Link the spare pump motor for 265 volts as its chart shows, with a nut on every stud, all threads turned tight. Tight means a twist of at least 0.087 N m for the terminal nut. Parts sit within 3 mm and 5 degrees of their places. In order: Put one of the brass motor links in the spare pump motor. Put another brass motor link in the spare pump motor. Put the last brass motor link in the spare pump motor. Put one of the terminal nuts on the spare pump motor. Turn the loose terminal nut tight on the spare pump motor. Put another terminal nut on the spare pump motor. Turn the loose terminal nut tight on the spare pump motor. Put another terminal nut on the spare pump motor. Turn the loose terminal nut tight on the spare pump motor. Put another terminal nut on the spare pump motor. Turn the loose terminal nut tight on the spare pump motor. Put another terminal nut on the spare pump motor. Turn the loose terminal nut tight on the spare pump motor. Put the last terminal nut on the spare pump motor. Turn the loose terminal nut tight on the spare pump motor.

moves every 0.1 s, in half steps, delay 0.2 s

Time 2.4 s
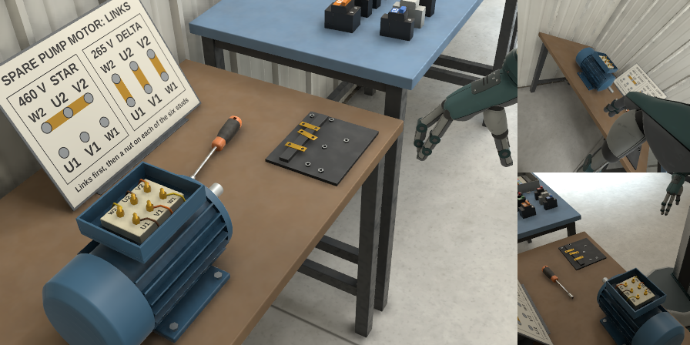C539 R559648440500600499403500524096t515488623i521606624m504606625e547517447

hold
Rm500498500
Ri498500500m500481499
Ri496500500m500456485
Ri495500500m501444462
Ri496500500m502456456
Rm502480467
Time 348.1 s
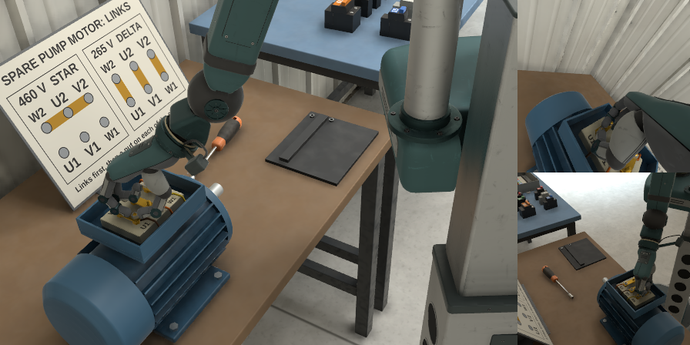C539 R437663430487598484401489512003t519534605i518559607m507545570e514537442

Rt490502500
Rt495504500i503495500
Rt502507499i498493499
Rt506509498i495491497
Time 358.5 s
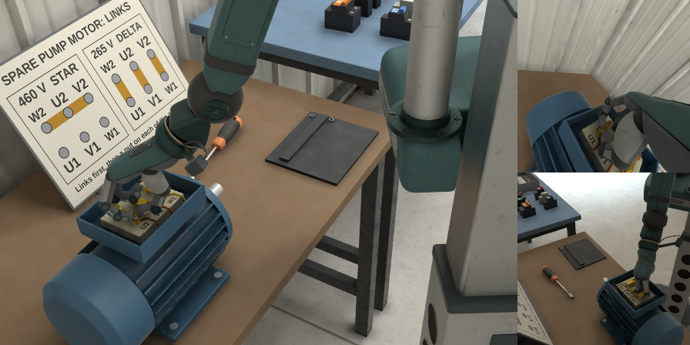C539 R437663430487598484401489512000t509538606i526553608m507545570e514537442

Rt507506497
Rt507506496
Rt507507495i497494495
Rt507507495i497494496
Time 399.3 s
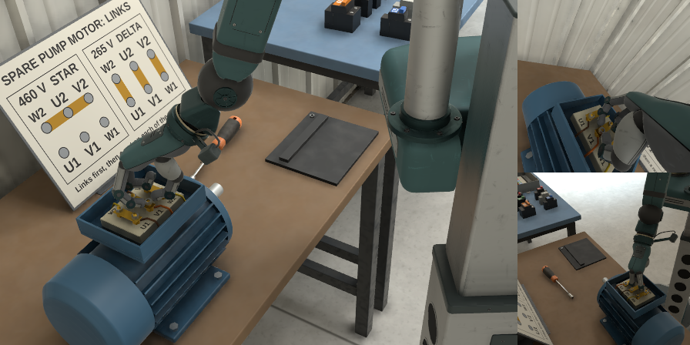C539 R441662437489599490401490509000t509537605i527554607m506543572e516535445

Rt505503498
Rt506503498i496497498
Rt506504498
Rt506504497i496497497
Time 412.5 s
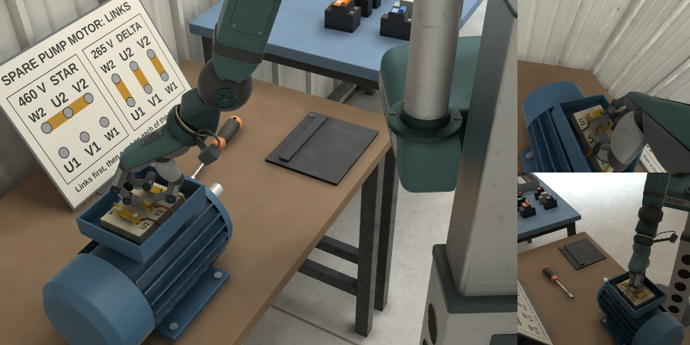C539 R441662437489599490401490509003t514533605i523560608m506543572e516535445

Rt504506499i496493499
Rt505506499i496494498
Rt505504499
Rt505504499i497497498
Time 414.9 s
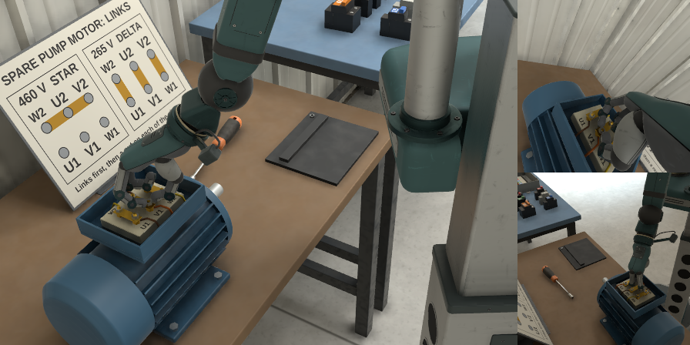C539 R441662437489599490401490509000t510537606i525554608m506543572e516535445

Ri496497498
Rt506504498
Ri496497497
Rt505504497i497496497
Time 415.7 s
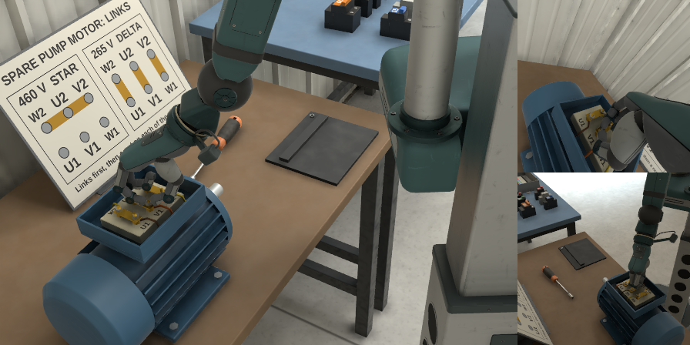C539 R441662437489599490401490509000t517535606i519556608m506543572e516535445

Ri499505500
Rt498498500i502504500
Rt493500500i506501500
Rt490501500i509497500
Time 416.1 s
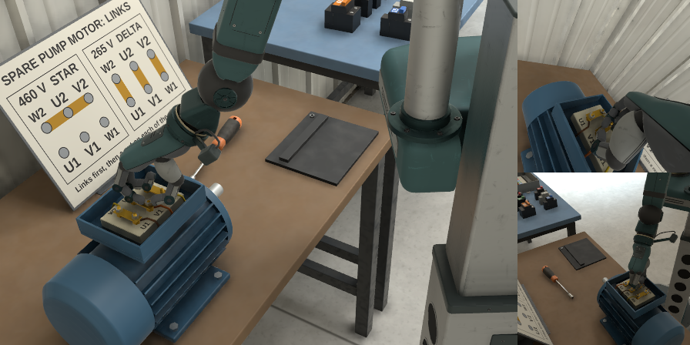C539 R441662437489599490401490509002t519534605i518559608m506543572e516535445

Rt491502500i508496500
Rt495502500i503495499
Rt501505500i499494499
Rt504506499i496493498
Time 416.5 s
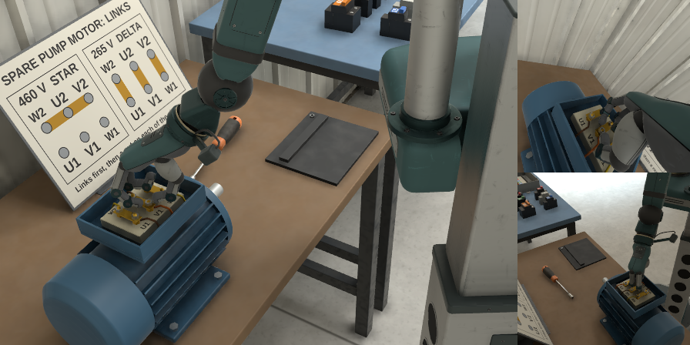C539 R441662437489599490401490509001t510534605i527558608m506543572e515535445

Rt505505499
R500500500t505504499i497497499
Ri497497498
Rt506504498i497497498
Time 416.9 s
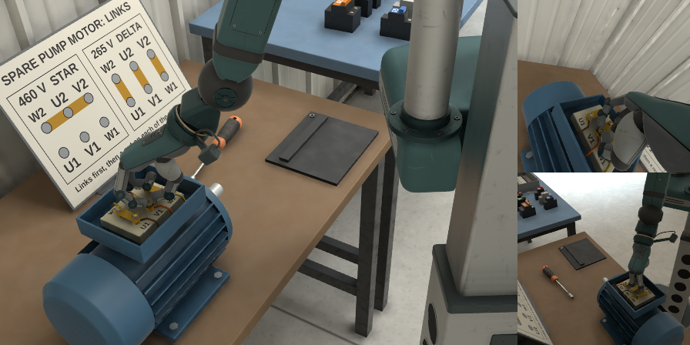C539 R441662437489599490401490509000t510537606i526553608m506543572e516535445

Rt506504497i497497497
Rt506504497i496497497
Rt506504497
Rt505504497i497496498
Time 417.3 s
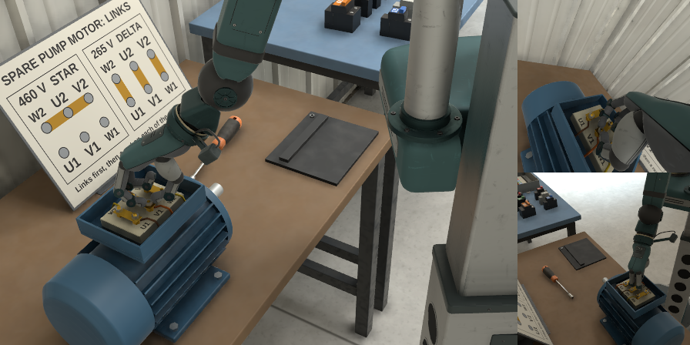C539 R441662437489599490401490509000t513536607i524555609m506543572e516535445

hold
Rt502500500i499500500
Rt502499500i499503500
Rt502498499i499505500
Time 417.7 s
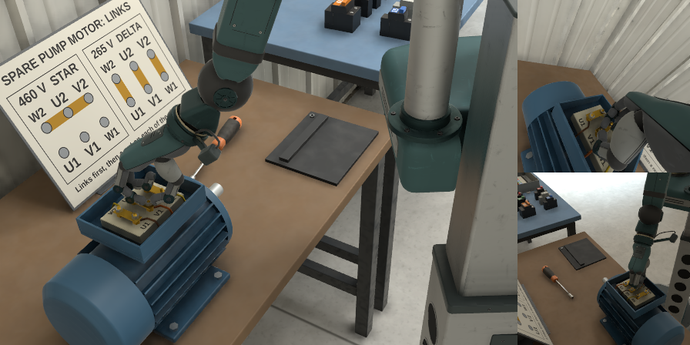C539 R441662437489599490401490509000t517535606i519556608m506543572e516535445

Rt500498499i501504500
Rt495499500i504502500
Rt491500500i508499500
Rt490502501i508497500
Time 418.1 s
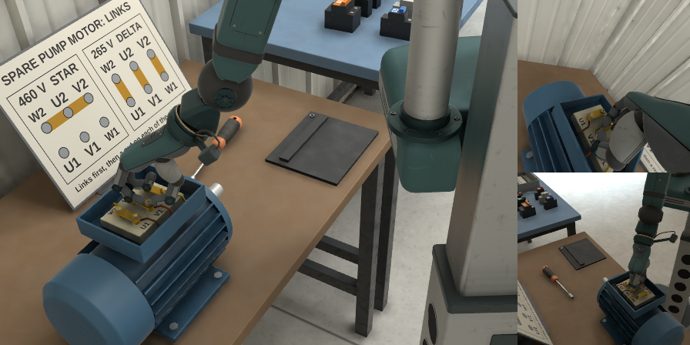C539 R441663437489599490401490509003t519534605i518560608m506543572e515535445

Ri505496500
Rt499504500i501494499
Rt503506498i497493498
Rt505507498i496493498
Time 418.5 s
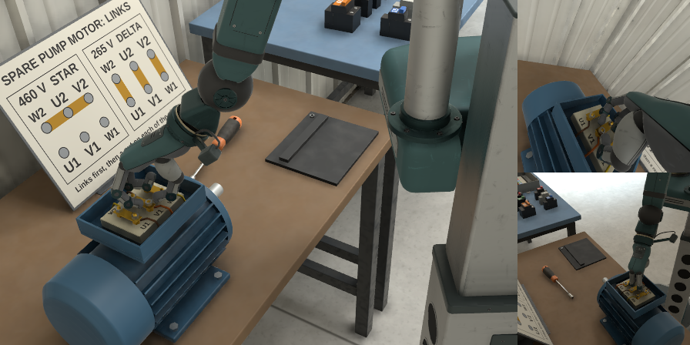C539 R441663437489599490401490509001t509534606i527558608m506543572e515535445

Rt505504499
hold
Rt505504498i497497498
Rt505504497i496497497
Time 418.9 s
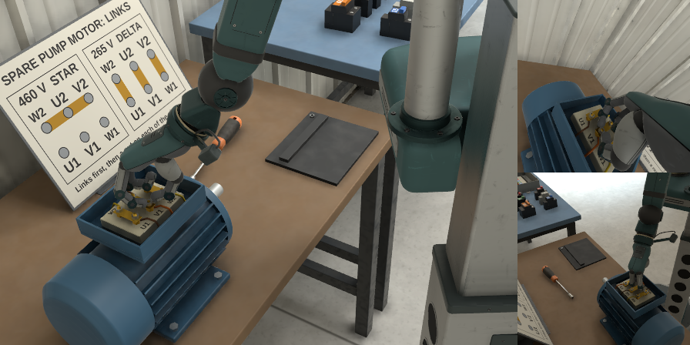C539 R441662437489599490401490509000t510537606i525553608m506543572e516535445

Rt506504497
Rt506504497i496497497
Rt506504497
Ri498496498
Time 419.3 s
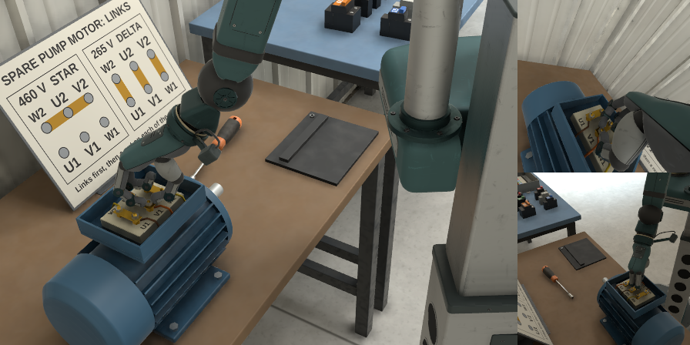C539 R441662437489599490401490509000t513536606i522555609m506543572e516535445

hold
Rt502499500i500501500
Rt502498499i500504499
Ri500505500
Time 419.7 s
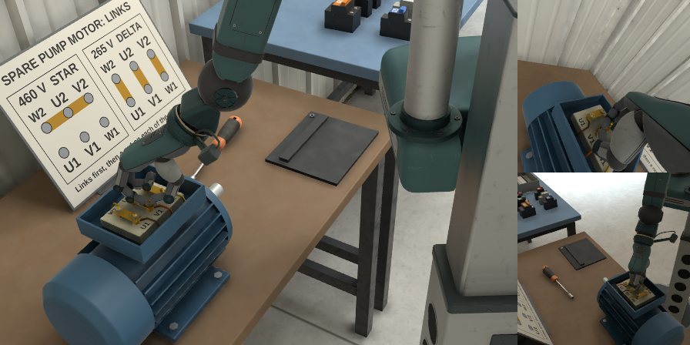C539 R441662437489599490401490509000t517535606i519556608m506543572e516535445

Rt497498500i502503500
R500500500t492500500i506500500
Rt490501501i509497500
Rt492502500i507496500
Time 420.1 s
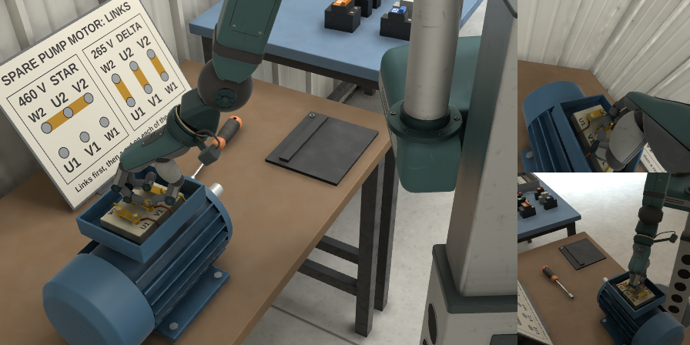C539 R441663437489599490401490509003t519533605i519560608m506543572e515535445

Rt497503500i503495500
Rt502505499i498494499
Rt504507499i495493498
Rt505505499
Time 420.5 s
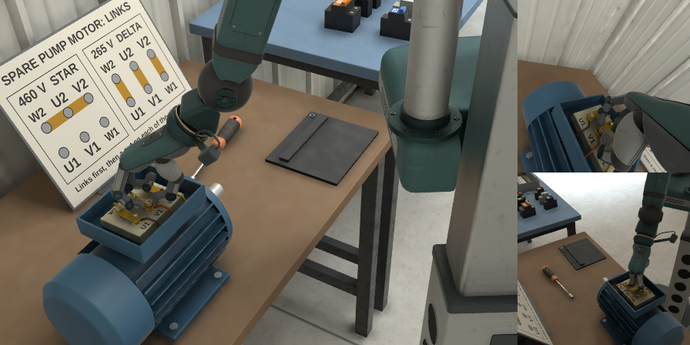C539 R441663437489599490401490509000t509535605i528556608m506543572e515535445

hold
Rt505504498i498497498
Rt505504498i497497498
Rt506504497i497497497
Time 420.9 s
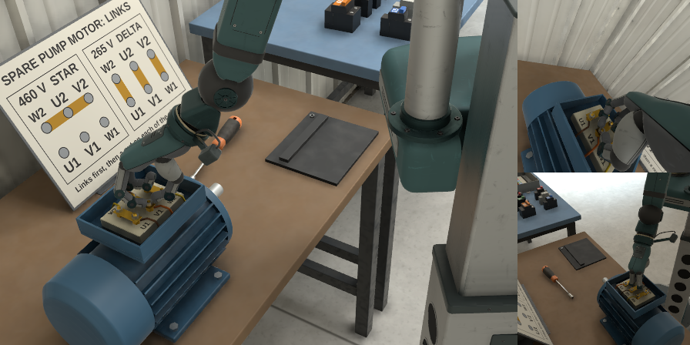C539 R441662437489599490401490509000t511536606i525554609m506543572e516535445

Ri497497497
Rt505504497i497496497
Rt505504498
hold
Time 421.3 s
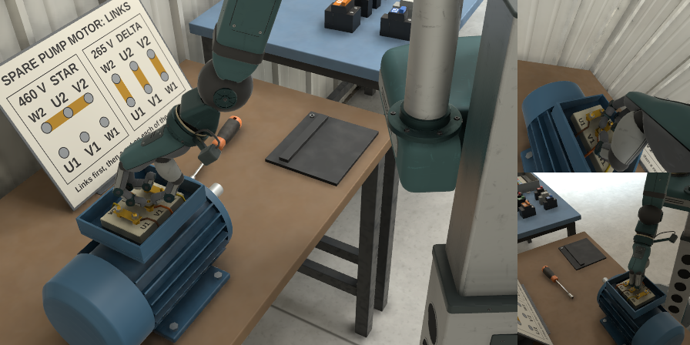C539 R441663437489599490401490509000t515536606i522555608m506543572e515535445

Rt502500500i499500500
Rt502499499i499503499
Rt501498499i499505500
Rt499498499i501504500
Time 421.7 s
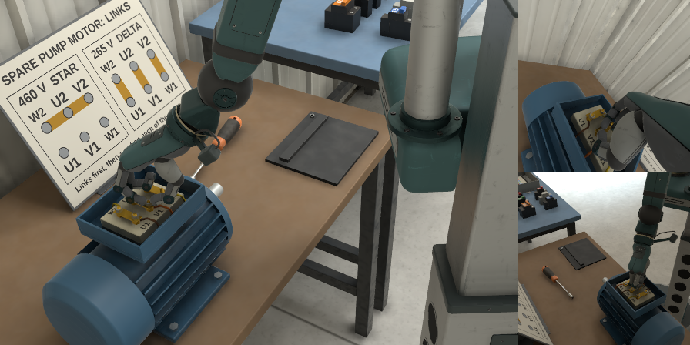C539 R441662437489599490401490509000t518535606i519556608m506543572e515535445

Rt494499500i505502500
Rt491501500i508498500
Rt490502501i508497500
Rt495503500i505496500
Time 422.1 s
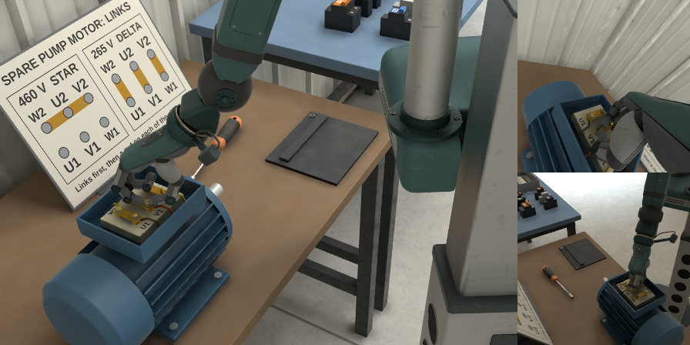C539 R441663437489599490401490509004t517533605i520560608m506543572e515535445

Rt500504500i500494499
Rt504506499i496493498
Rt505506499i496493498
R500500500t505504499i497496499
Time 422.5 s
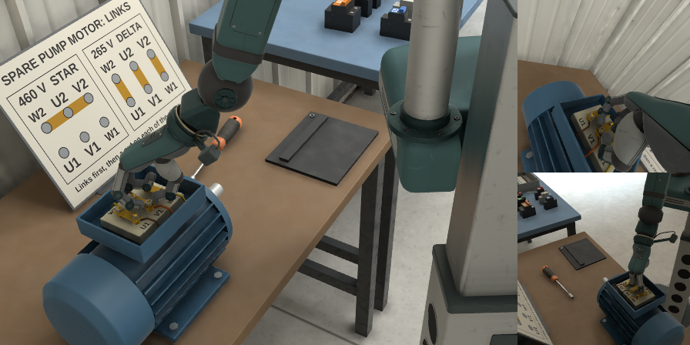C539 R441663437489599490401490509000t509536605i527556608m506543572e515535445

hold
Rt506504498i497497498
Ri497497497
Rt506504497i496497497
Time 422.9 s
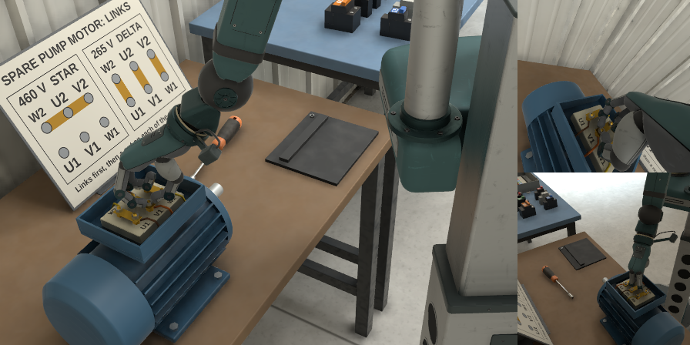C539 R441662437489599490401490509000t511537606i525554609m506543572e516535445

Rt506504497
Rt506504497i497496497
hold
Ri499496498
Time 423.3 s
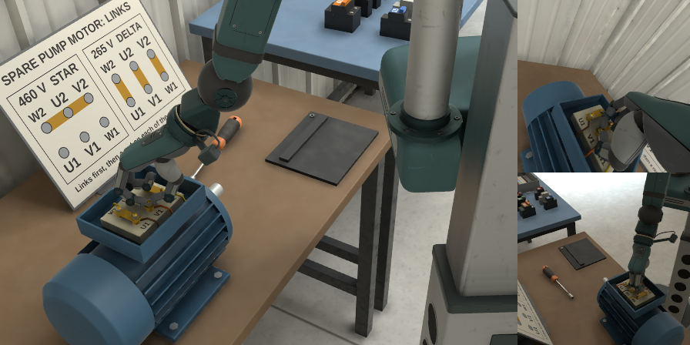C539 R441663437489599490401490509000t515536606i521555608m506543572e515535445

Rt502499500i499502500
Rt502498499i499505500
Rt500498500i500505500
Rt496498500i504503500
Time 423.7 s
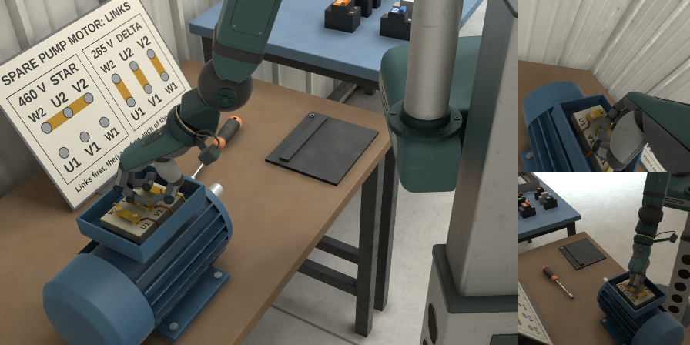C539 R441662437489599490401490509000t518535606i519556608m506543572e515535445

Rt492500500i508499500
Rt490502500i509496500
hold
Rt497504500i501495499
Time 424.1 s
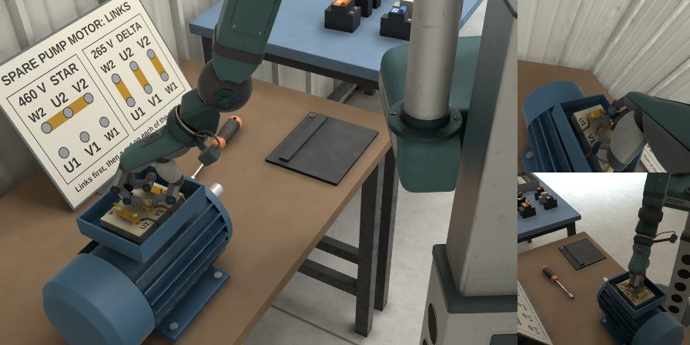C539 R441663437489599490401490509004t515533605i522560608m506543572e515535445

Rt502505499i497494498
Rt505507499i496493498
Rt505504499i496495499
hold
